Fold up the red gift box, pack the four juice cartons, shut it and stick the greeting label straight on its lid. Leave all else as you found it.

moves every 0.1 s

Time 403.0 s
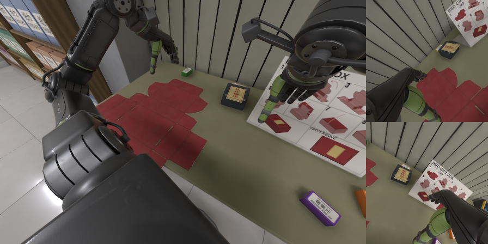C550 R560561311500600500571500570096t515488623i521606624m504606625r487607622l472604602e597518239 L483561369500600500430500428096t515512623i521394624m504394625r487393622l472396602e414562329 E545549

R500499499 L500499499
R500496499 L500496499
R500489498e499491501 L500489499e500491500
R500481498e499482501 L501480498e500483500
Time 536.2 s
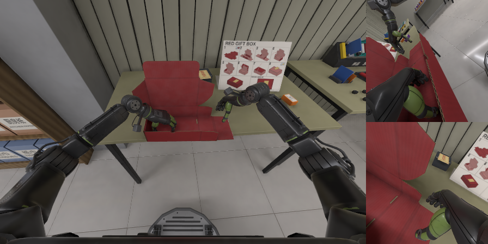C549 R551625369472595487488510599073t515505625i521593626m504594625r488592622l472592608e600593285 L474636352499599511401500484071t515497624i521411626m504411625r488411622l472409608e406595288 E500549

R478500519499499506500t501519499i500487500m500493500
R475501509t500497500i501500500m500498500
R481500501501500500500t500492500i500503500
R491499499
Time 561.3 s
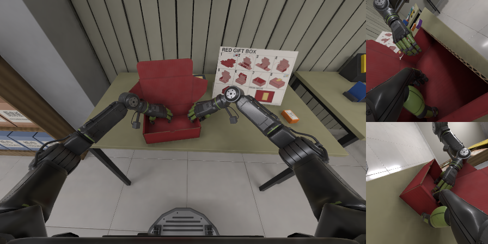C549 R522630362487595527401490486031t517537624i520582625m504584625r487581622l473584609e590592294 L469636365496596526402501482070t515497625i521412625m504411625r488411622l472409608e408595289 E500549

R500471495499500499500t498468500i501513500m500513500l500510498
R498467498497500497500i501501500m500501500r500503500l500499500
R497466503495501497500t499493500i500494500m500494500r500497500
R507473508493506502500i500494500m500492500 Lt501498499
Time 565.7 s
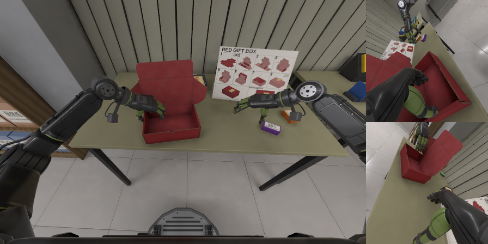C549 R579611351497599516413489548096t515488623i521605624m504606625r488606622l472605602e624577264 L462608346501598519402505482070t515496625i521411626m504411625r488411622l472409608e392586282 E500549

R558504506501502493500 L460490486486501490500
R557505506501502493500 L471496495488501491500
R554510506501502493500 L485499499493500495500
R547515506501502494500 L495499500497500498500
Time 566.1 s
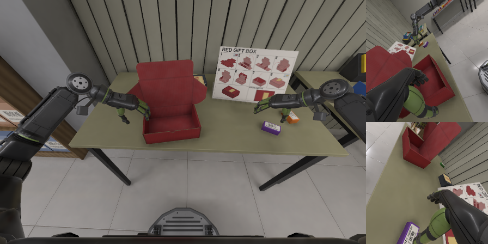C549 R605614354507598517414497551096t515488623i521605624m504606625r488606622l472605602e626575262 L450606341513599503403514481070t515496625i521411626m504411625r488411622l472409608e387584276 E500549

R530516503501501496500
R513515501
R504509500
R500502499500501499500
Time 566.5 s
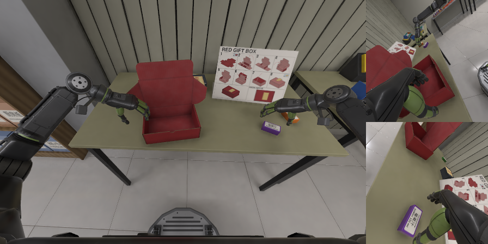C549 R614621355510598517414500551096t515488623i521605624m504606625r488606622l472605602e625576263 L450606341514599502403514481070t515496625i521411626m504411625r488411622l472409608e387584276 E500549

hold
hold
R500499499
hold
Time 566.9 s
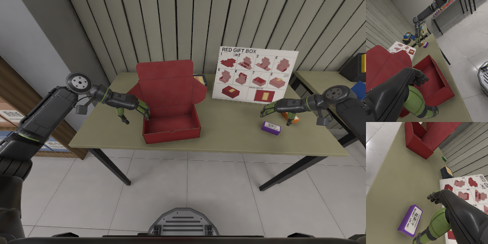C549 R614621355511598517415500552096t515488623i521605624m504606625r488606622l472605602e625576263 L450606341514599502403514481070t515496625i521411626m504411625r488411622l472409608e387584276 E500549

R500502498500499500500
R502506496500498500500
R503512495500497500500
R504518495500497500500
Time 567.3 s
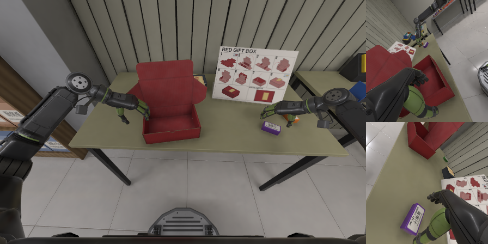C549 R615624354510598517413500550096t515488623i521605624m504606625r488606622l472605602e625577262 L450606341514599502403514481070t515496625i521411626m504411625r488411622l472409608e387584276 E500549

R503520496
R500519497
R499515499
R499510499
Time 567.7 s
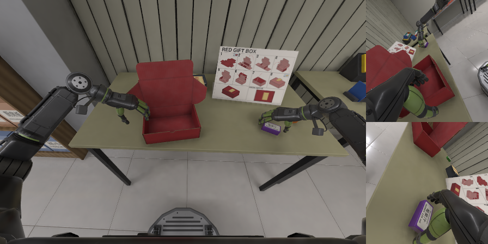C549 R616633353510598517413500549096t515488623i521605624m504606625r488606622l472605602e624580262 L450606341514599502403514481070t515496625i521411626m504411625r488411622l472409608e387584276 E500549

R499506499
hold
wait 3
R500498499
R500497498
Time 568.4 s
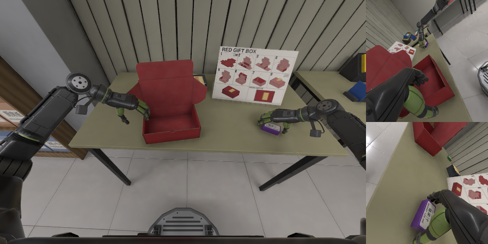C549 R616635353510598517413500548096t515488623i521605624m504606625r488606622l472605602e624581262 L450606341514599502403514481070t515496625i521411626m504411625r488411622l472409608e387584276 E500549

hold
hold
hold
Rt500510502i500497501m500495500r500496500l500496502
hold
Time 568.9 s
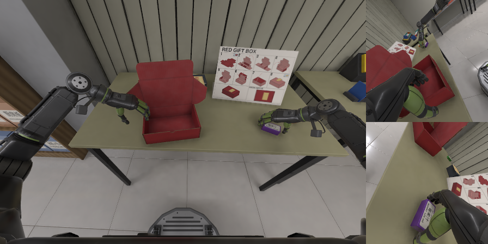C549 R616634352510598517413500548096t515493624i521604625m504604625r488604622l472602603e624581262 L450606341514599502403514481070t515496625i521411626m504411625r488411622l472409608e387584276 E500549

Rt500509501i500498501m500495500r500496500l500498501
Rt500505500i500493501m500495500r499496500l500501500
Rt500504500m500495500
Rt500505500i500495500m500495500r500496500
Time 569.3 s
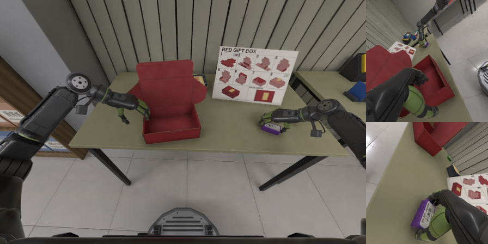C549 R616634352510598517413500548081t515500624i521597626m504598625r487599622l472602604e624581262 L450606341514599502403514481070t515496625i521411626m504411625r488411622l472409608e387584276 E500549

Rt500505500i500497499m500495500r500496500l500496502
Rt500505500i500497500m500495500r500496500l500496502
Rt500501500i500496500m500495500r500496500l500496502
Rt500504500i500499500m500499500r500494500l500494503
